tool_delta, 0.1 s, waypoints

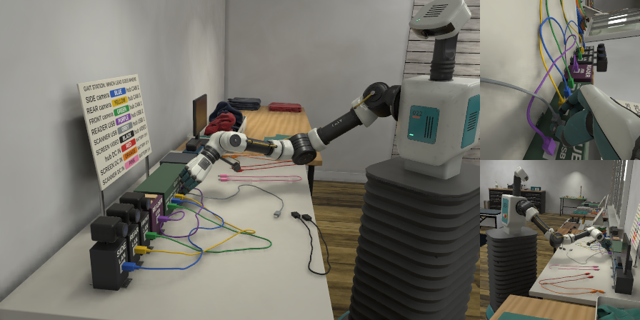R -183 477 1212, -66 75 5, -7 0 -100, 3, tips 17 34 124, 16 59 125, 7 45 63, -10 42 56, -22 42 51. Base. Camera 1325, 1 28 96, 100 -2 0

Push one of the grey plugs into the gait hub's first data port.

R490495506498499497497t503535482i506466481m500500500r500500500l501499500 B500499500
